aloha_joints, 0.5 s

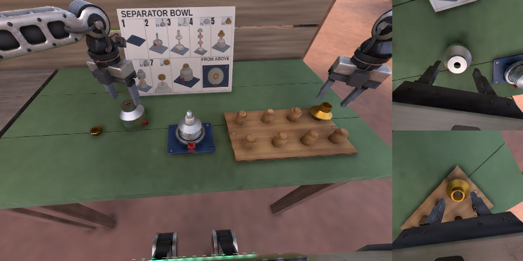R joints 99 64 -105 74 -85 85 -141, 483 -459 96, 0 0 -100, -50 -87 0, 60. L joints 95 39 -97 84 -86 86 21, 512 204 104, 0 0 -100, -40 -92 0, 76. Torso joints 377. Base. Head -3 52. Camera 115 -3 424, 62 -3 -78, -4 -100 0
[1.651, 0.676, -1.690, 1.463, -1.496, 1.509, 0.366, 0.69, 1.728, 1.122, -1.827, 1.289, -1.477, 1.477, -2.468, 0.55, 0.377, 0.000, 0.000, 0.000, -0.045, 0.902]

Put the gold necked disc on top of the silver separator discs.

[1.651, 0.676, -1.690, 1.463, -1.496, 1.509, 0.366, 0.69, 1.677, 1.119, -1.833, 1.282, -1.482, 1.422, -2.471, 0.55, 0.377, 0.000, 0.000, 0.000, -0.044, 0.900]
